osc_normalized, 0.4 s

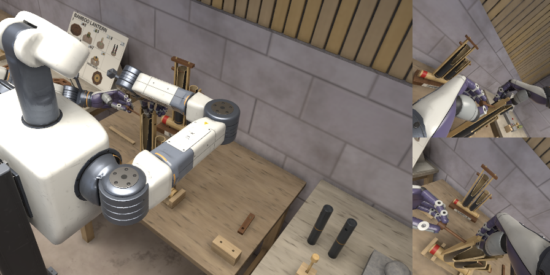R 494 116 342, 1 0 -100, 100 5 1, 0, tips 14 41 124, 22 55 126, 3 55 125, -12 66 122, -28 68 109. L 474 219 332, -2 -100 -4, -100 2 1, 7, tips 14 -35 124, 21 -57 125, 4 -58 125, -12 -70 122, -28 -72 109. Base. Camera -249 -607 1133, 64 41 -65, 61 -79 10

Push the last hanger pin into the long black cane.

[0.000, 0.000, 0.000, 0.000, 0.000, 0.000, 1.00, 0.000, 0.000, 0.000, 0.000, 0.000, 0.000, 0.000, 0.000, 0.000, 0.000, 0.000, 0.000, 0.000, 0.000, 0.000, -0.001, -0.086, 0.000, 0.000, 0.000, 0.000, 1.00, 0.000, 0.000, 0.000, 0.000, 0.000, 0.000, 0.000, 0.000, 0.000, 0.000, 0.000, 0.000, 0.000, 0.000, 0.000, 0.000, 0.000, 0.000]
